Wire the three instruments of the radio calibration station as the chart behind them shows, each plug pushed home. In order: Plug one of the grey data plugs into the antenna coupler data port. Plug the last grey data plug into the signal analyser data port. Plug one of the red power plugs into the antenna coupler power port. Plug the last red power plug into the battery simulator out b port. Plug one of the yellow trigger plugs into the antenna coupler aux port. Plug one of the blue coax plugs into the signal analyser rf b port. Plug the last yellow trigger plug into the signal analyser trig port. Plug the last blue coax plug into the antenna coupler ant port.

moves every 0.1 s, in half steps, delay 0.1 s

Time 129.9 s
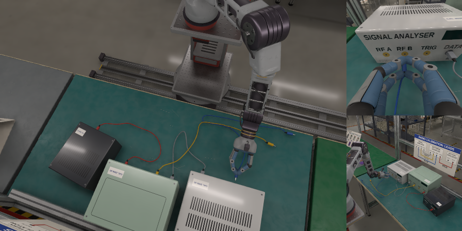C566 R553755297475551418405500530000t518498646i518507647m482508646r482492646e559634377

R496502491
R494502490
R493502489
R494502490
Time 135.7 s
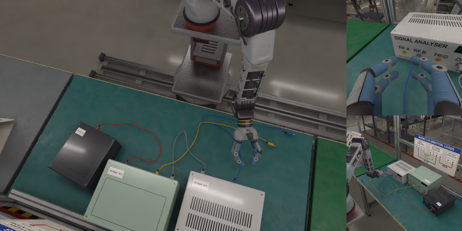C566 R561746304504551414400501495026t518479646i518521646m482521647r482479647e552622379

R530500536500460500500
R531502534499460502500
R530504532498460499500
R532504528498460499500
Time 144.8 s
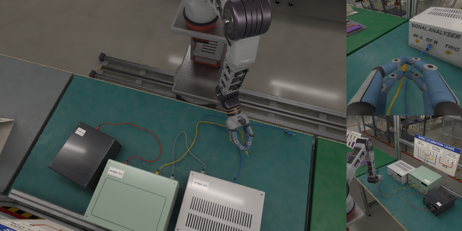C566 R561749321527551419405502469000t518498646i518507647m482508646r482493646e543622376

R447506483500540500500
R444506481499542502500
R444508477501542503500
R448510470502540501500
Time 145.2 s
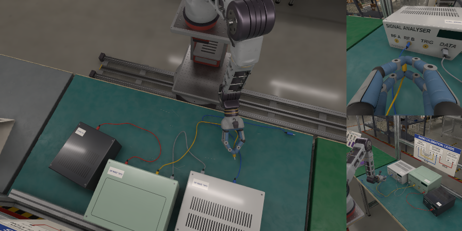C566 R549750318504551414400501497000t518498646i518507647m482508646r482493646e546623376

R456518460502536501500
R467520453500532500500
R476520449500524500500
R484514451500518500500
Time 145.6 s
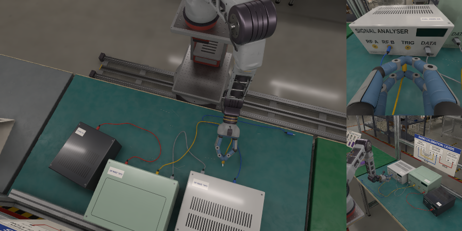C566 R539753311482552417402501522000t518498646i518507647m482508646r482493646e547627375

R487510458
R492502470
R495500485
hold
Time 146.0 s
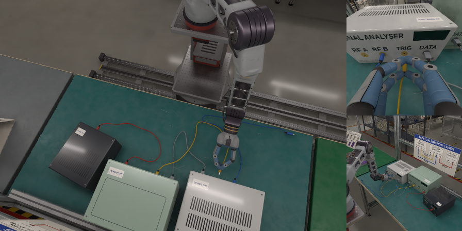C566 R536755302475552418405501530000t518498646i518507647m482508646r482493646e547630374

hold
R500500500
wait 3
R499500497
R499502495
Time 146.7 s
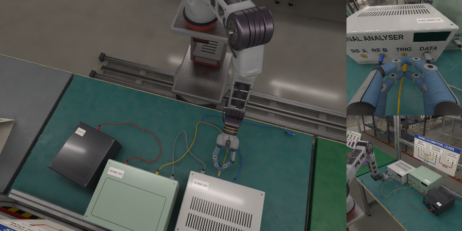C566 R536755302475552418404501529000t518498646i518507647m482508646r482493646e546630374

R498502492502500501500
R498504492
R496502491
R496504491
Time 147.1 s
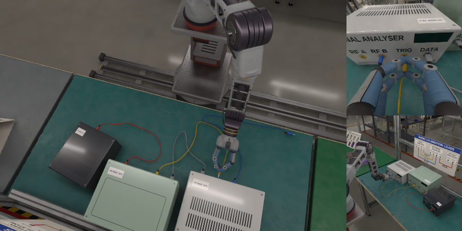C566 R536756300475553419404500529000t518498646i518507647m482508646r482493646e546631374

R497502489
R497502489
R496500491
R496500491
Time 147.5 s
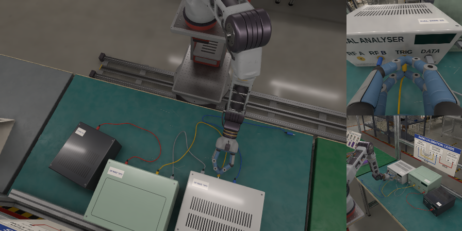C566 R535756298475552419404500529000t518498646i518507647m482508646r482493646e545632373

R496498491
R497498489
R499498490
R498500492
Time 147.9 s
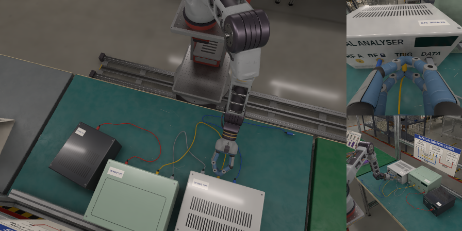C566 R534756296475553419404500529000t518498646i518507647m482508646r482493646e544632373

R496500491
R497500489
R496498486
R496498486
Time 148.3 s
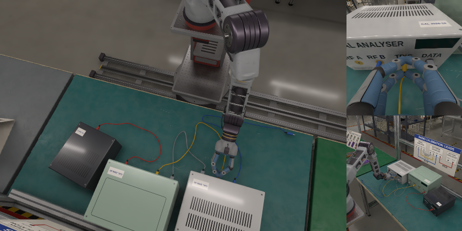C566 R534756295475553419404500529000t518498646i518507647m482508646r482493646e544632373

R497498485
R496498484m500454462
R495498481
R494496478
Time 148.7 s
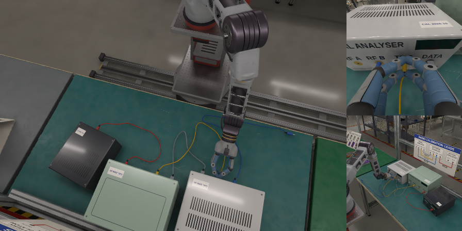C566 R534756294475553419404500529000t518498646i518507647m482508646r482493646e543633372

R495498481
R494498478
R500500500500500500500
R500500500497500501500r500546461
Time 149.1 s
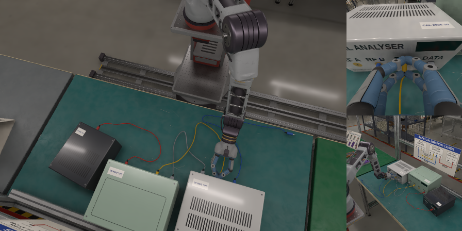C566 R533756293475554420404500529000t518498646i518507647m482508646r482493646e543633372

hold
hold
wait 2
R499498497
R500498500
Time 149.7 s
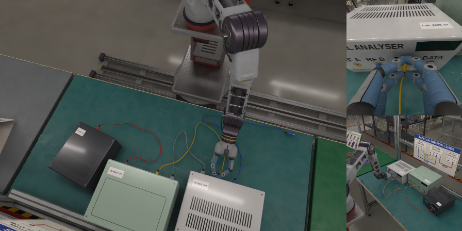C566 R533756293475553419404500529000t518498646i518507647m482508646r482493646e543633372

R502498501498502499500
R501498503
hold
hold
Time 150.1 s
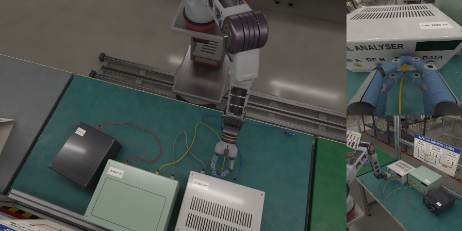C566 R533756293475553419405501530000t518498646i518507647m482508646r482493646e543633372

Rt500530478i500455462m500458466r500543465
R500500500t500514490i500473482m500474484r500526484
Rt500494499i500499496m500498497r500501497
Rt500487501i500510500m500508501r500491501
Ri500510501m500509501r500490501
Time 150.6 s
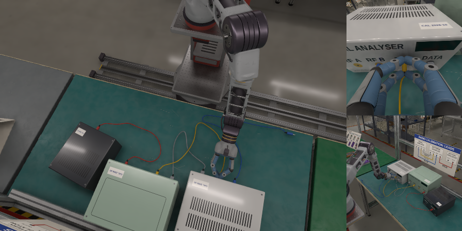C566 R533756293475553419405500530000t518494645i518506645m482509646r482491646e543633372

Rm500509502r500491501
R502496501t500498500i500503500m500502500r500498500
R506482513t500497500i500504500m500502500r500498500
R514466527500498500500t500494500i500506500m500504500r500496500
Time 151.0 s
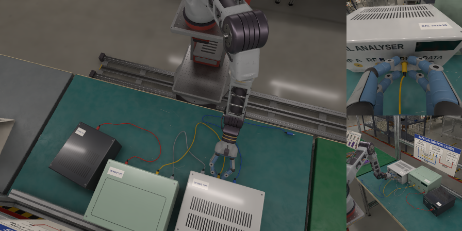C566 R533755293475553419405500530015t518485647i518515647m482517647r482483647e543632372

R538458543500486500500t500495500
R558462552500474500500m500503500
R570474555499466502500
R573486549497462501500
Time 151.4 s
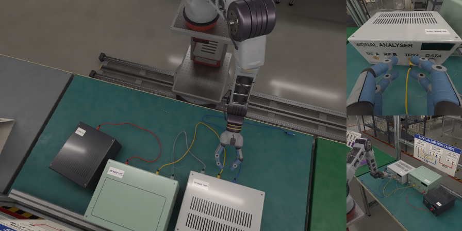C566 R542747302484553416402500518026t518479646i518521647m482521647r482479647e546624376

R570494543498460499500
R566498541499460497500
R564500537500460500500
R562500536500460500500
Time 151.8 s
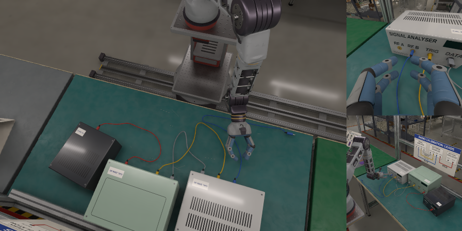C566 R557746311508552415400501491026t518479646i518521647m482521647r482479647e549620378

R561500534498460499500
R560502533498460499500
R558506532498460499500
R555506532498460499500
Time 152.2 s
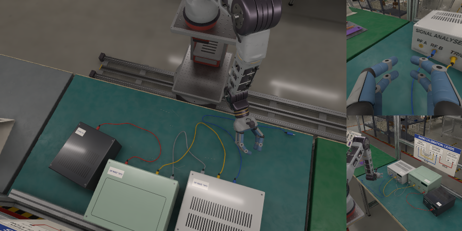C566 R570746318530551420406500465026t518479646i518521647m482521647r482479647e549620378

R555508532500460500500
R558508532500460500500
R559510530498460499500
R558512532498460499500
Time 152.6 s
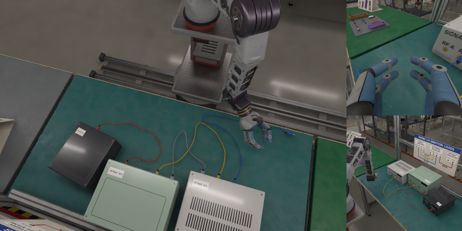C566 R583747325551551431419500441026t518479646i518521647m482521647r482479647e548621378

R560516533500460500500
R563516535500460500500
R568520535498460499500
R568522538499460497500
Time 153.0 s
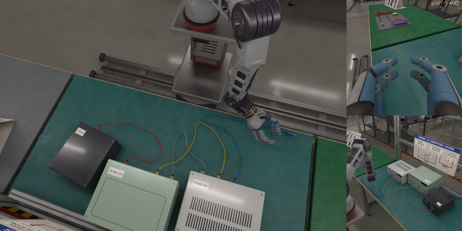C566 R596750333568550447439500421026t518479646i518521647m482521647r482479647e550625377

R568524538501464498500
R566524538500468500500
R561524534500474500500
R553522528500480500500
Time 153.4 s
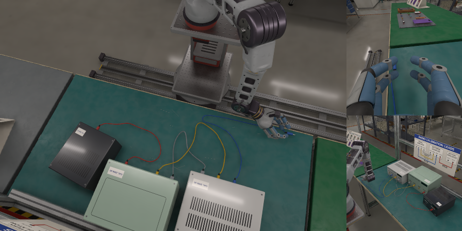C566 R609755340578550463457500410026t518479646i518521647m482521647r482479647e555630376

R541518524
R531512518
R517506510
hold
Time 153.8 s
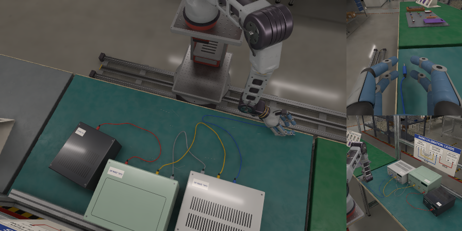C566 R618759345581550470466500406026t518479646i518521647m482521647r482479647e561634378

hold
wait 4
R505514496498496499500t500503500i500497500m500497500r500503500
R508526491498492499500t500506498i500491497m500491497r500509497
R508534491500492500500t500501500i500499500m500498500r500502500
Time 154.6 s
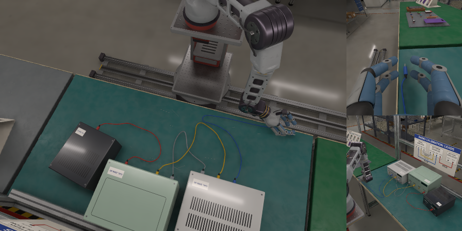C566 R618759345581550470466500406026t518479646i518521647m482521647r482479647e562635377

R505530496t500503500i500496499m500495499r500505499
R504526498500498500500t500499501i500502501m500503501r500498501
R501520498
Ri500502501
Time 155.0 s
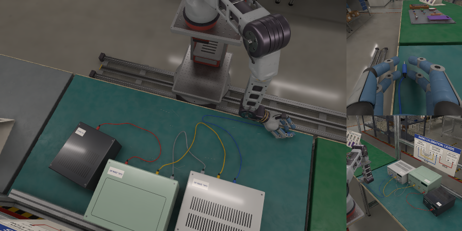C566 R620766344583549474470500405017t518483646i518516646m482515646r482485646e562642376

R500502500
hold
Rt500503500i500497500m500497500r500502500
Rt500505500i500495500m500496500r500504500
Ri500495500m500496500
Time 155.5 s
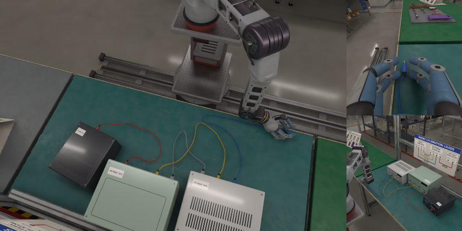C566 R620767344583549474470499405019t518483646i518518647m482518646r482483646e562643376

Rt500505500i500495500m500496500r500504500
Rt500504500i500495500m500496500r500505500
Rt500504500i500495500m500496500r500505500
Rt500505500i500495500m500495500r500505500
